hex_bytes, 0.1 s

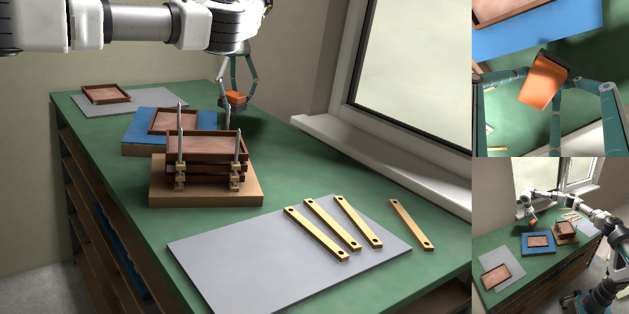R 36 386 1141, 10 98 -15, 69 4 72, 35, tips 0 -42 199, 5 14 194, -3 14 193. Base. Camera 1290, 4 44 90, 100 -8 0

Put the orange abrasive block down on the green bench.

7B48908DB8137FA837E27800800800800800800800800800800800800
